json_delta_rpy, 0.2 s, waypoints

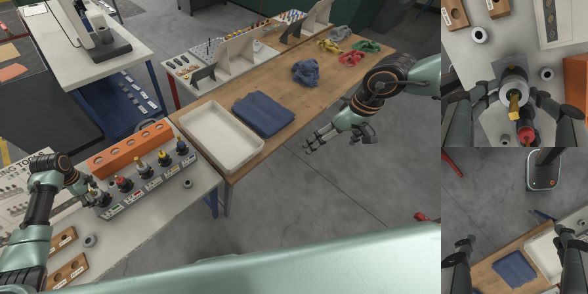R 394 -396 420, 0 0 -100, 0 100 0, 126, tips 0 -75 146, 12 74 147, -12 74 147. L 464 439 165, -1 0 -100, 97 25 -1, 46, tips 0 32 145, 12 -31 146, -12 -31 146. Base. Camera 124 -12 875, 56 -9 -82, -16 -99 0

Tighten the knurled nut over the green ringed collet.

{"right": {"position": {"x": 0.6, "y": -0.5, "z": -0.2}, "index": {"index_x": 0.0, "index_y": -0.1, "index_z": 0.0}, "middle": {"middle_x": 0.0, "middle_y": -0.1, "middle_z": 0.0}}, "left": {"position": {"x": -0.4, "y": 0.5, "z": 0.1}, "rotation": {"roll": -0.1, "pitch": -0.5, "yaw": 8.1}, "grip": 0.39, "thumb": {"thumb_x": 0.0, "thumb_y": 0.4, "thumb_z": 0.0}, "index": {"index_x": 0.0, "index_y": -1.3, "index_z": 0.0}, "middle": {"middle_x": 0.0, "middle_y": -2.1, "middle_z": 0.0}}, "base": {"forward": -0.3, "left": 0.5, "turn_left": 0.0}}
